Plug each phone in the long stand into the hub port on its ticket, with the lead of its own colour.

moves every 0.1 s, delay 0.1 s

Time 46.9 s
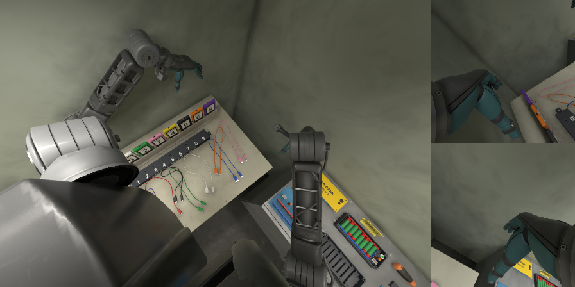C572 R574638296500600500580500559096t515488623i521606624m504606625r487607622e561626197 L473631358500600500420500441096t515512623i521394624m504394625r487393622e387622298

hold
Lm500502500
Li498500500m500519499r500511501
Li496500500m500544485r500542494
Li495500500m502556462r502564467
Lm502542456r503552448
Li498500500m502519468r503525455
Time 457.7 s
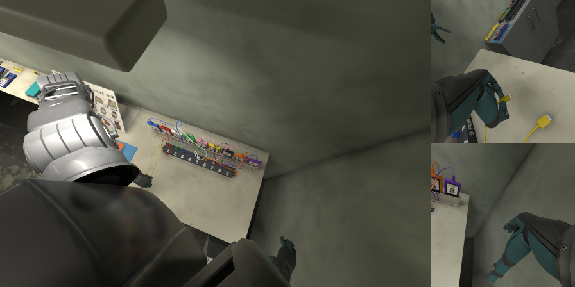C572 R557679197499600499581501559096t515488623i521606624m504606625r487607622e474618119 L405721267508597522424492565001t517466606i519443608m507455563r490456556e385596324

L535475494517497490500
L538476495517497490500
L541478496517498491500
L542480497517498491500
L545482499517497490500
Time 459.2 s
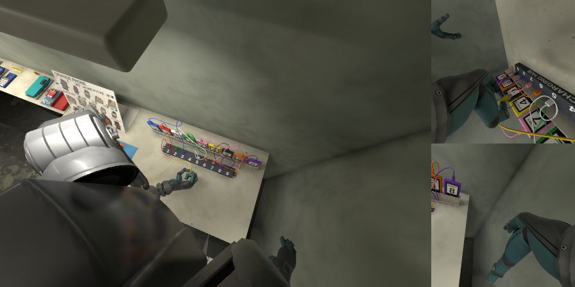C572 R557679197499600499581501559096t515488623i521606624m504606625r487607622e474618119 L474695280535531589409486540001t516465606i518443608m507455563r490456556e393622307

L539500537514498492500
L536501540510499494500
L533501544506499496500
L528502545
L523503543
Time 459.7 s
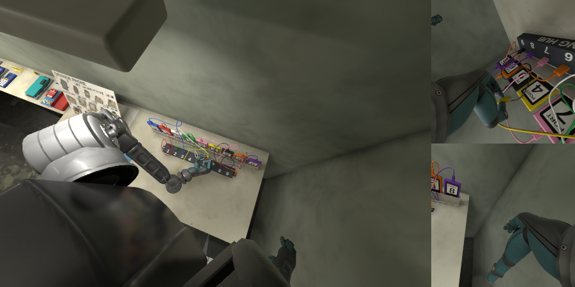C572 R557679197499600499581501559096t515488623i521606624m504606625r487607622e474618119 L493694301534510594407490535001t515465606i518443608m507455562r490456556e401626310

L517503534
L510502522
L504502510
L501500505
hold
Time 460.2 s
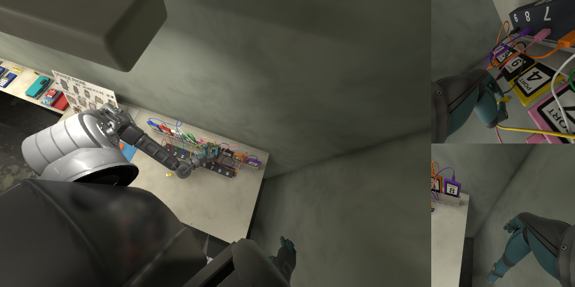C572 R557679197499600499581501559096t515488623i521606624m504606625r487607622e474618119 L499695314534510594407490535001t515465606i518443608m507455562r490456556e404625313

L500500500
hold
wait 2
L500501500496501497500
L500502500491503494500
L499502500489503493500
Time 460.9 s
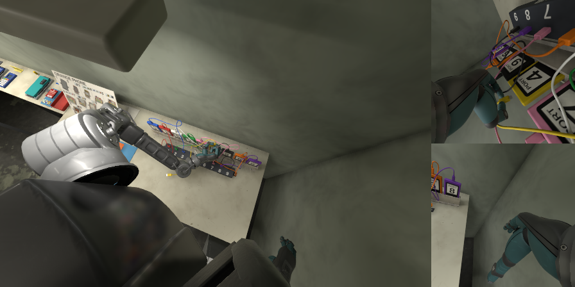C572 R557679197499600499581501559096t515488623i521606624m504606625r487607622e474618119 L499696314535512593407494536001t515465606i518443608m507455562r490456556e403624314

L499503500489503493500
L499504499
L500505500
L500505499
L500505499
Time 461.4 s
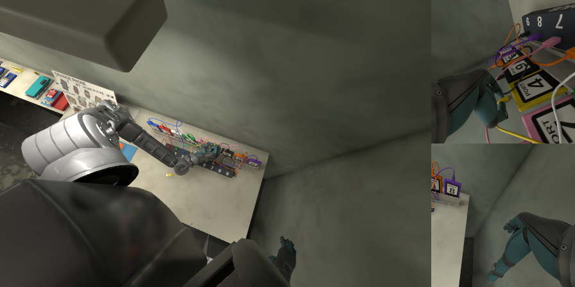C572 R557679197499600499581501559096t515488623i521606624m504606625r487607622e474618119 L499698313540520590408505539001t514465606i518443608m507455562r490456556e403624315

L499504499499500500500
L499503499t506484491
hold
hold
L498503499500500499500t506483490i504517489
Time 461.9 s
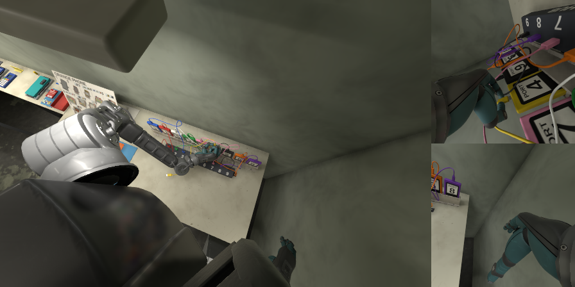C572 R557679197499600499581501559096t515488623i521606624m504606625r487607622e474618119 L499698313540521589408506539001t513465606i518443608m507455562r490456556e403624315

L498503500499501497500t506482490i504518488
L497504499499503496500
L497505500501504495500
L497504500500505497500
L498503500496505500500
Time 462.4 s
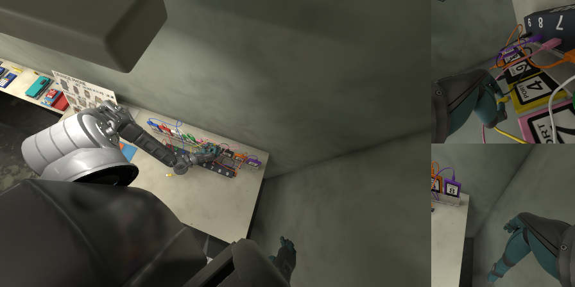C572 R557679197499600499581501559096t515488623i521606624m504606625r487607622e474618119 L499699313544518588410512543000t514463605i518443609m507455562r490456556e404624315

L499502501493502503500
L500503501491496504500
L500503500493490503500
L500504499496485502500
L499504498501485500500
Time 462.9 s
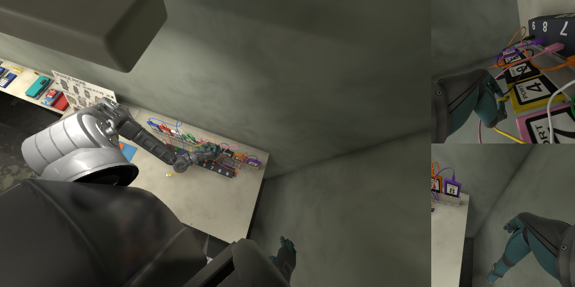C572 R557679197499600499581501559096t515488623i521606624m504606625r487607622e474618119 L499699314539530587408514536000t514463605i518443609m507455562r490456556e403623315

L499504497506488499500
L498504497508494499500
L498504496508502499500
L497504498505507500500
L498504499499508501500
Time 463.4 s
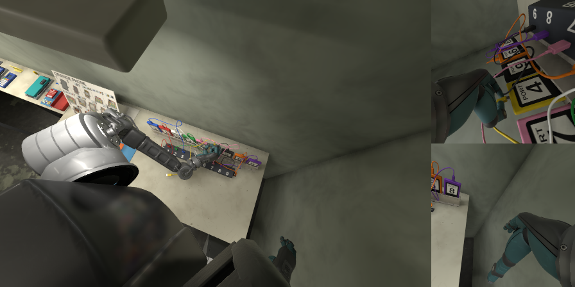C572 R557679197499600499581501559096t515488623i521606624m504606625r487607622e474618119 L499699314530520593405513528000t513463604i518443609m507455562r490456556e405628311

L498503500496506502500
L498504500
hold
hold
hold
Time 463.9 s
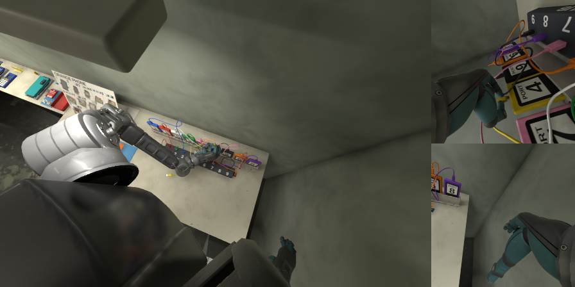C572 R557679197499600499581501559096t515488623i521606624m504606625r487607622e474618119 L499699314536524590407513534000t513463604i518443609m507455562r490456556e404625313

L500497500
L501494500t507485493i504517489
L501494501
L501496501
hold
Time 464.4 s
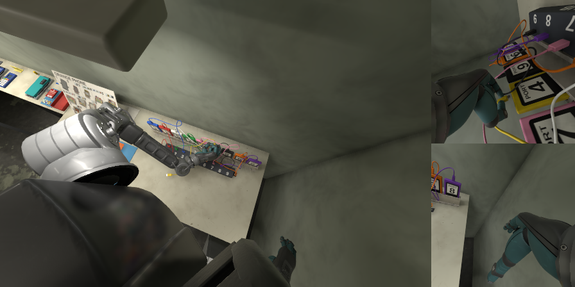C572 R557679197499600499581501559096t515488623i521606624m504606625r487607622e474618119 L499697314536524590407513534000t515463605i518443609m507455562r490456556e403624314

hold
Lt504486492i504516489
hold
hold
hold
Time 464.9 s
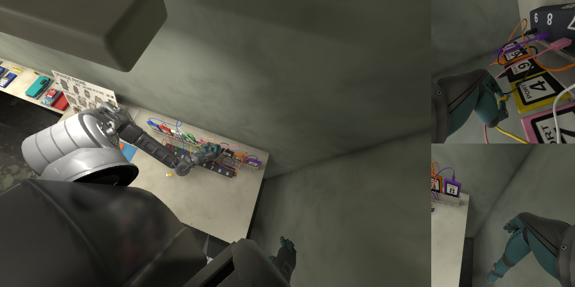C572 R557679197499600499581501559096t515488623i521606624m504606625r487607622e474618119 L499697314536524590407513534000t516463605i518443609m507455562r490456556e403624314

hold
hold
L499501500505505501500
L499501499511509503500
L498501500514511504500
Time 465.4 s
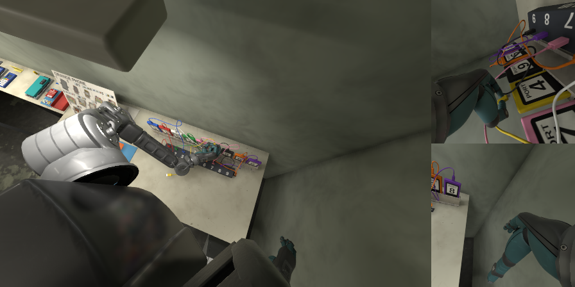C572 R557679197499600499581501559096t515488623i521606624m504606625r487607622e474618119 L499697314541518589409509540000t516463605i518443609m507455562r490456556e403624315

L498502499512510503500
L499503500508506502500
L500504499
L500505499
L499505499
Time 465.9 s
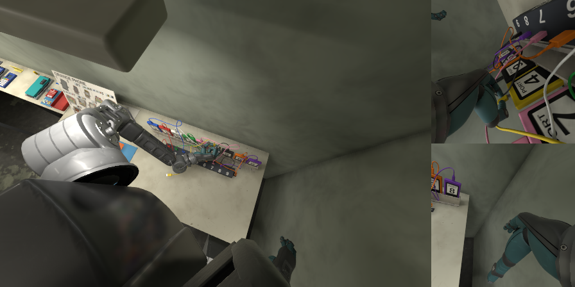C572 R557679197499600499581501559096t515488623i521606624m504606625r487607622e474618119 L499698313549508587413501549000t516463605i518443609m507455562r490456556e404624315

L499504500
hold
hold
L498504500500502500500t504484492i504517489
L498504500501505498500i504518488
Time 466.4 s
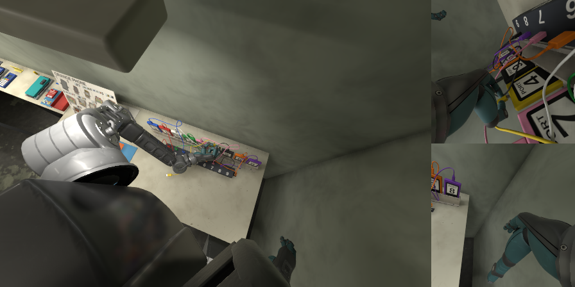C572 R557679197499600499581501559096t515488623i521606624m504606625r487607622e474618119 L499699313549508587413501550000t515463605i518443609m507455562r490456556e404624315

L497504500502508497500
L496504499503510496500
L497504500501512497500
L498504501497512500500
L498504502494508504500
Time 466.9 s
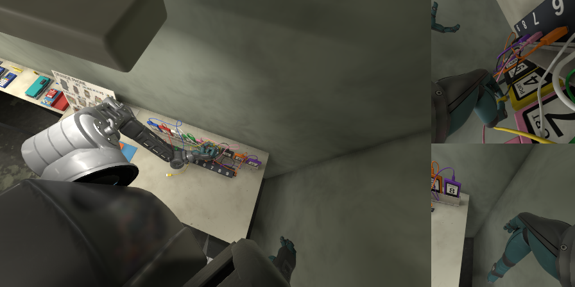C572 R557679197499600499581501559096t515488623i521606624m504606625r487607622e474618119 L499699313564504577423505564000t514463605i518443609m507455562r490456556e405621319

L499504501492502506500
L499504500493495505500
L499504500496488502500
L498504499501486500500
L498505498505488499500
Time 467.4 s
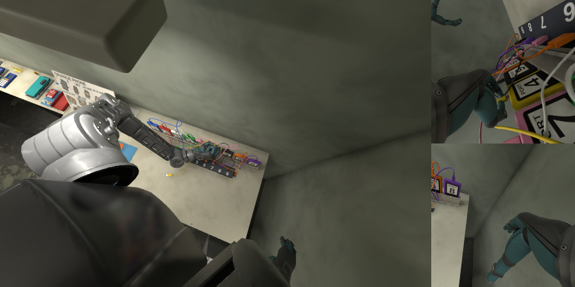C572 R557679197499600499581501559096t515488623i521606624m504606625r487607622e474618119 L499699314556513582417506555000t514463605i518443609m507455562r490456556e404621318

L497505498508495498500
L496504498508502497500
L496504499504507498500
L497504501499508501500
L498504502497506503500
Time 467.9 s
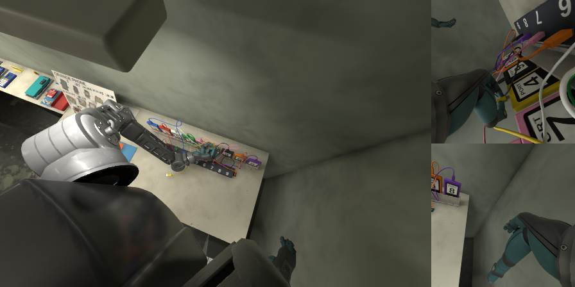C572 R557679197499600499581501559096t515488623i521606624m504606625r487607622e474618119 L499699313558505581419505558000t514463605i518443609m507455562r490456556e405623317

hold
L498504499499501501500
hold
hold
hold
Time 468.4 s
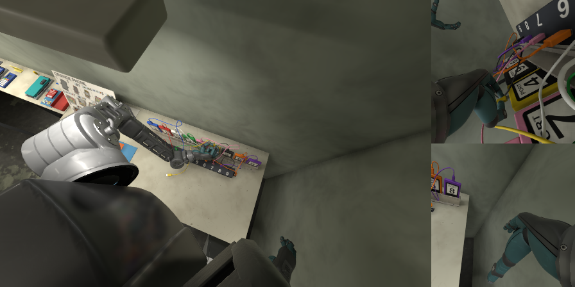C572 R557679197499600499581501559096t515488623i521606624m504606625r487607622e474618119 L499699313560507579420506560000t514463605i518443609m507455562r490456556e405622318

L500497501
L501494502
L501494502t505485492i504517489
hold
L500499500
hold
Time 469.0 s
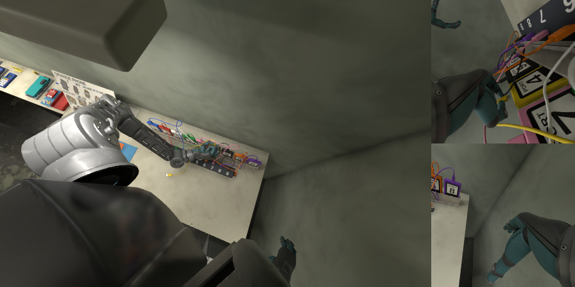C572 R557679197499600499581501559096t515488623i521606624m504606625r487607622e474618119 L500697314560507579420505560000t515463605i518443609m507455562r490456556e404620319

hold
hold
Lt504486493i503516490
hold
hold
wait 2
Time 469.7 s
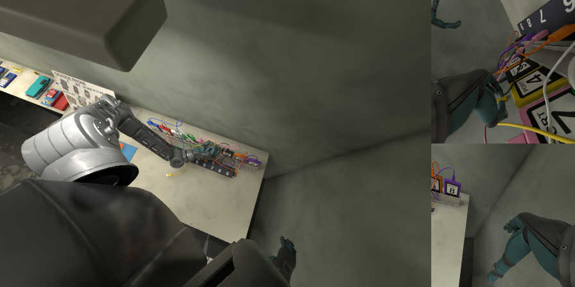C572 R557679197499600499581501559096t515488623i521606624m504606625r487607622e474618119 L499697314560507579420505560000t515463605i520443609m507455562r490456556e404620319

L501500500499495500500
L501500500498490500500
L502501499498487500500
L501501500498488500500
L501503501499492500500
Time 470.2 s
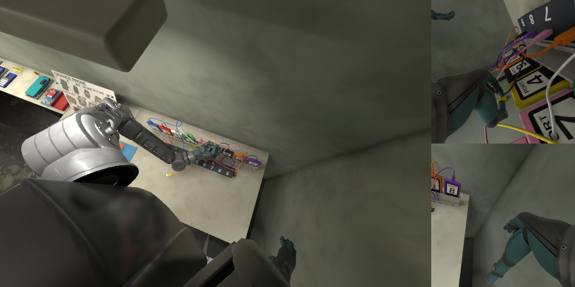C572 R557679197499600499581501559096t515488623i521606624m504606625r487607622e474618119 L500697314549509587413506549000t515463605i520443609m507455562r490456556e404624315

L500504500
L500505500
L499505500
hold
hold
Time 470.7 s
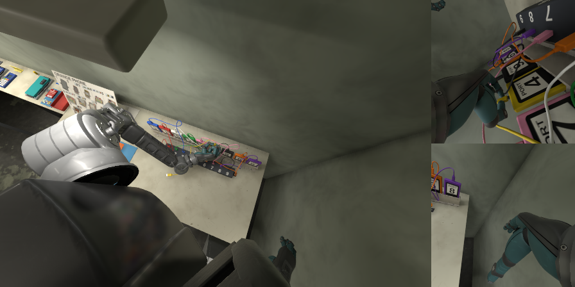C572 R557679197499600499581501559096t515488623i521606624m504606625r487607622e474618119 L500699314545510589411507544000t514463605i520443609m507455562r490456556e405626314

L499502500
hold
hold
L498503500500501498500t506484491i503517488
L497504500499502494500i503518488
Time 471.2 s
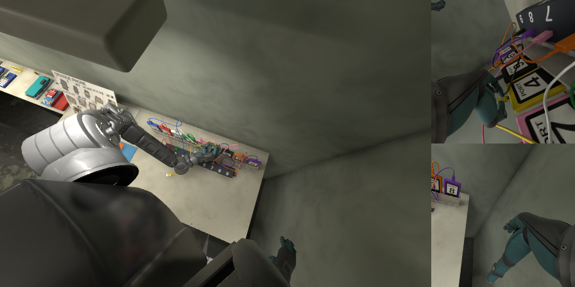C572 R557679197499600499581501559096t515488623i521606624m504606625r487607622e474618119 L500699314545510589411507544000t514463605i520443609m507455562r490456556e405626314

L496504500499504491500
L495505499500506490500
L495505500499508492500
L496504500496508498500
L497504502493505503500
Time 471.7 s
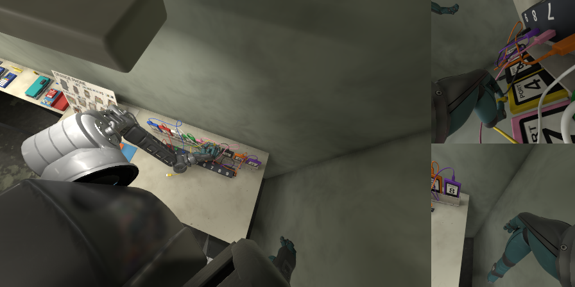C572 R557679197499600499581501559096t515488623i521606624m504606625r487607622e474618119 L499699314554504584417521552000t512462605i518443609m507455562r490456556e407626314

L498504502492499505500
L499504501493493504500
L498504500496487502500
L498504499501486500500
L497505498506488499500
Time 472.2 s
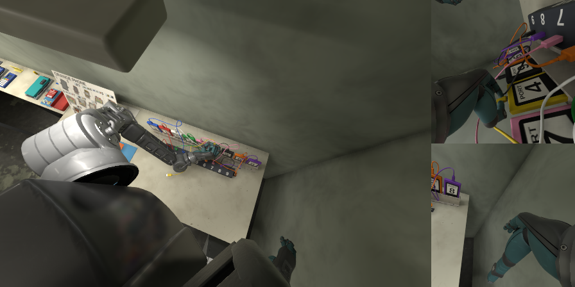C572 R557679197499600499581501559096t515488623i521606624m504606625r487607622e474618119 L499700315545515588412522541000t513463605i518443608m507455562r490456556e406627312

L497505498508494499500
L497504498508501498500
L497504499504506499500
L497504501499508501500
L497504501497507502500
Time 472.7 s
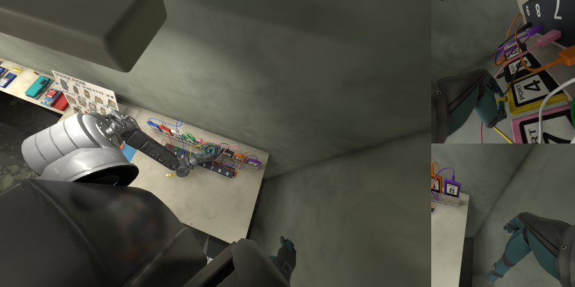C572 R557679197499600499581501559096t515488623i521606624m504606625r487607622e474618119 L499700314543505590411522541000t513463605i518443608m507455562r490456556e407629311

L498504501498504502500
hold
hold
Lt506482490i504519487
L497505500500501501500t507481489i505520486
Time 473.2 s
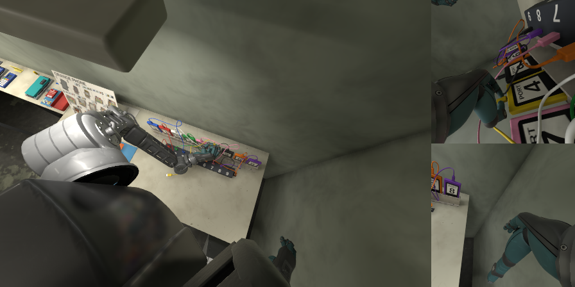C572 R557679197499600499581501559096t515488623i521606624m504606625r487607622e474618119 L499700314547509588413522545000t513463605i518443608m507455562r490456556e407627312

L497506500500503501500
L497506500
L497506500501503501500
L497506499500504501500
L497506500500504501500
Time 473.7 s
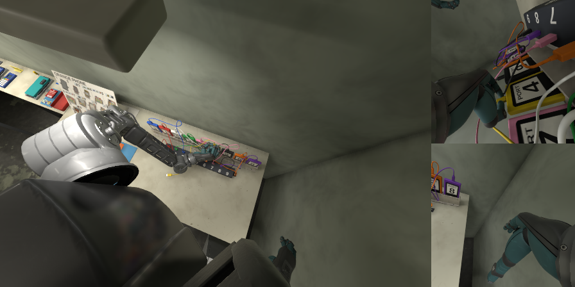C572 R557679197499600499581501559096t515488623i521606624m504606625r487607622e474618119 L499701314551508586415521548000t513463605i518443608m507455562r490456556e407627313

L497506500500503501500
L497506500500503501500
hold
hold
hold
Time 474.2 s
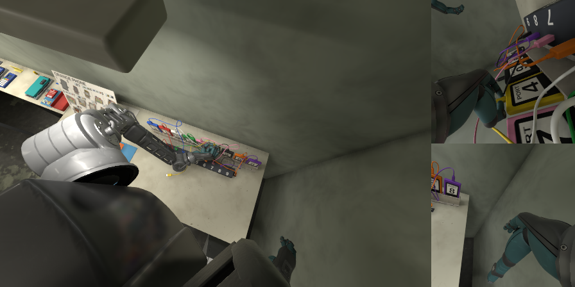C572 R557679197499600499581501559096t515488623i521606624m504606625r487607622e474618119 L499701314554509583417522552000t512462604i518443608m507455562r490456556e407626314

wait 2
L497505500500500502500t508480488i505522484
L497506500498498503500
L497506500499499502500t508479487
L496506499502504500500
L496506499504505500500
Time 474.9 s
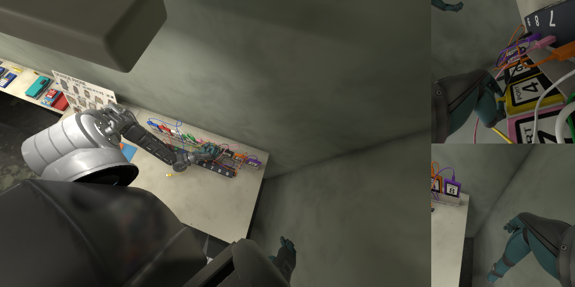C572 R557679197499600499581501559096t515488623i521606624m504606625r487607622e474618119 L499701314554511584416522551000t512462604i518443608m507455562r490456556e407626314

L497506500502501501500
L497506499500498501500
hold
hold
L500500501500500501500t508480488
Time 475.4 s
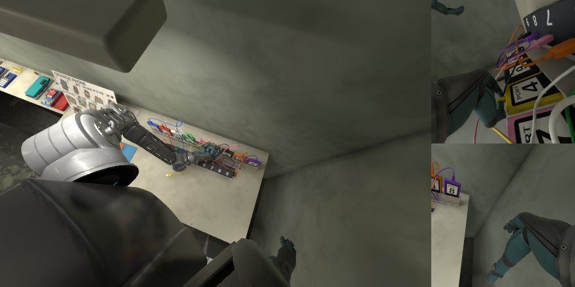C572 R557679197499600499581501559096t515488623i521606624m504606625r487607622e474618119 L499701314555508583417521552000t512462604i518443609m507455562r490456556e407626314

Lt507486492i503516489m500501503r500501502
L500501502t506499499i501502496m500502507r500501505
L500501502t505508503i499493499m500500508r500503508
L500500501t504510502i498491499m500500509r500501506
L499499499t503510502i498491500r500501505
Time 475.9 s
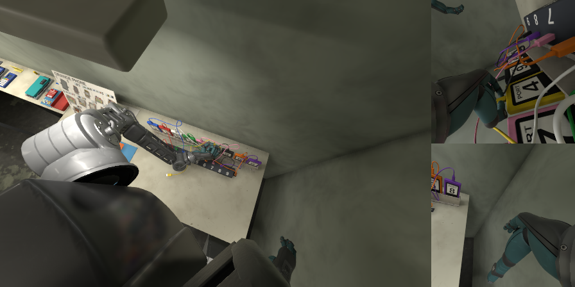C572 R557679197499600499581501559096t515488623i521606624m504606625r487607622e474618119 L499701315554509583417521552003t517466606i519439607m507456570r490459562e407626315

Lt502507501i499495501r500501503
Li500499501
Li500501500
Lt501502500i500502500
Lt501501500
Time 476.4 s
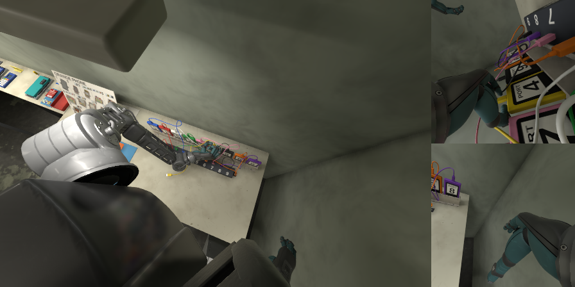C572 R557679197499600499581501559096t515488623i521606624m504606625r487607622e474618119 L499700314554509583417521552013t518474607i517434608m507456574r490460566e406626315

hold
L497500497t501500500
L495499493500500501500
L492499488499500502500t500499500
L491499486498499504500
L492498488495498509500
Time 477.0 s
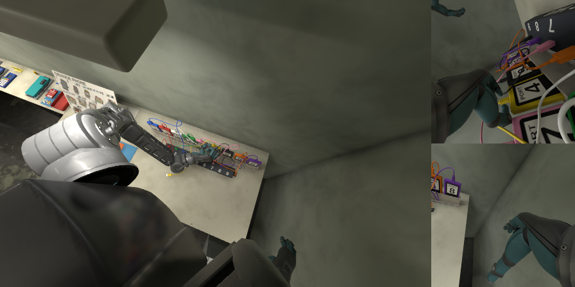C572 R557679197499600499581501559096t515488623i521606624m504606625r487607622e474618119 L496700310554512584416518551012t518473607i517435608m507456574r490460566e404625314

L495497493493497513500t499501500i500498500
L496497496491497516500
L496498495490497516500
L496497494489498516500
L496498494489499516500
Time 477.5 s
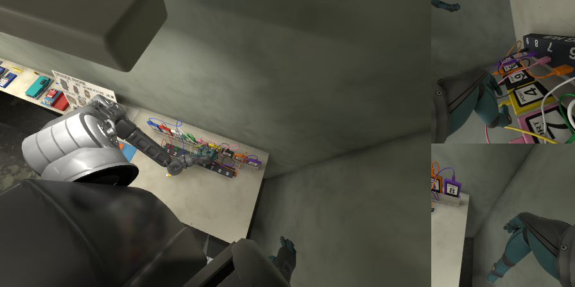C572 R557679197499600499581501559096t515488623i521606624m504606625r487607622e474618119 L493700307543538582411503545014t517474607i517433608m507456574r490460566e398617318

L496498495488500516500
L495498495487500515500
L494498495487501514500
L494499494487501514500
L493500494486502514500
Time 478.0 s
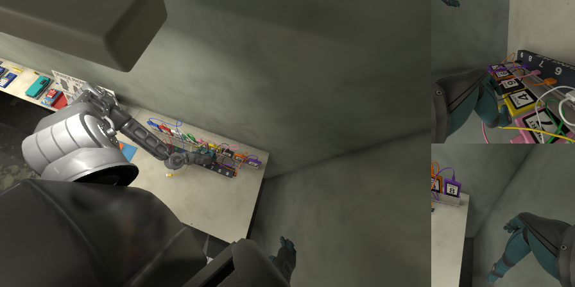C572 R557679197499600499581501559096t515488623i521606624m504606625r487607622e474618119 L490700304530565570413489548014t517474607i517433608m507456574r490460566e396609324

L493500494486503514500
L492500495485505513500
L491501495485505512500
L490502495485506512500
L490503494486507512500
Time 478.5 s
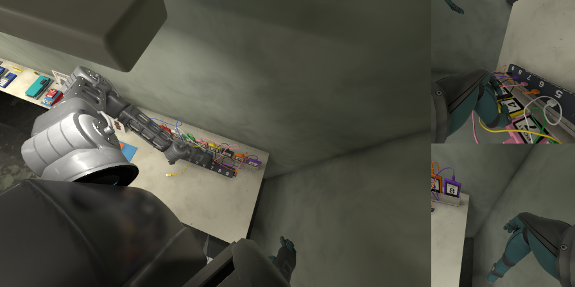C572 R557679197499600499581501559096t515488623i521606624m504606625r487607622e474618119 L485701300518585549421483559014t517474607i517433608m507456574r490460566e398600332

L490503495486508511500
L489503495486509511500
L489503495486510510500
L489503494487511509500
L489504494488512509500
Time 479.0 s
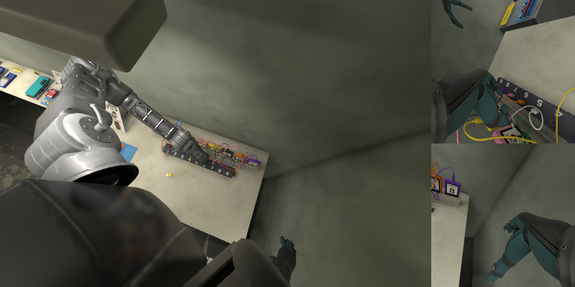C572 R557679197499600499581501559096t515488623i521606624m504606625r487607622e474618119 L479703296508596526436485575014t517474607i517433608m507456574r490460566e403593338

L489504494488512509500e522491513
L489505494489513509500e523493512
L489505495490514508500
L488505493490515508500
L489505493490516508500
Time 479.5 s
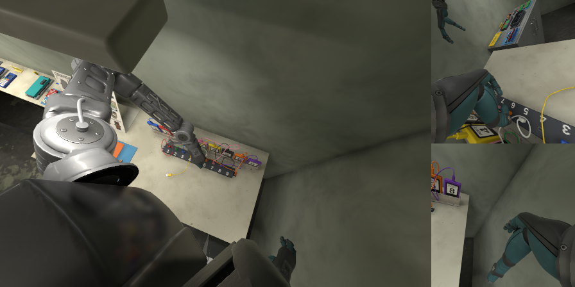C572 R557679197499600499581501559096t515488623i521606624m504606625r487607622e474618119 L472706293497600508458492590014t517474607i517433608m507456574r490460566e412591343

L489505494491517508500
L489506494492517508500
L489506494493517507500
L489506494495517507500
L486507492496516507500
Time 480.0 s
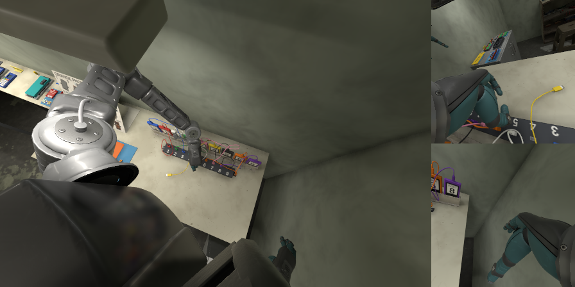C572 R557679197499600499581501559096t515488623i521606624m504606625r487607622e474618119 L466709290485599497487501599014t517474607i517433608m507456574r490460566e420596343

L482510490497514506500
L471517487498509504500e505510497
L461523483e497509496
L456529482500501500500
L457532482
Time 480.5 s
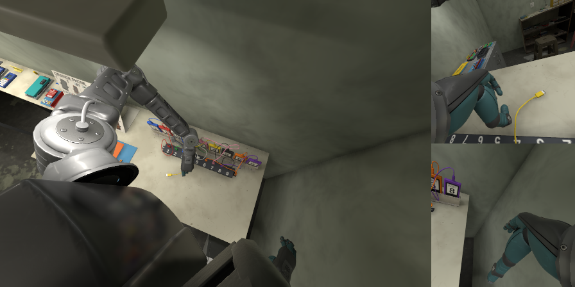C572 R557679197499600499581501559096t515488623i521606624m504606625r487607622e474618119 L450718283478598497501503600014t517474607i517433608m507456574r490460566e421601341

L462536484
L468538487
L478533492
L489524496
L497514499
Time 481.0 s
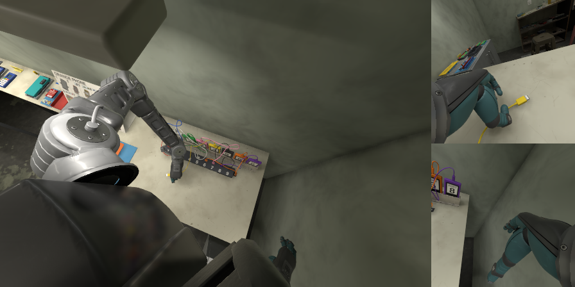C572 R557679197499600499581502559096t515488623i521606624m504606625r487607622e474618119 L436734277479598497501504600014t517474607i517433608m507456574r490460566e421611335

L500506500
hold
hold
L500500500
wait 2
L493502500500499500500
L487504500
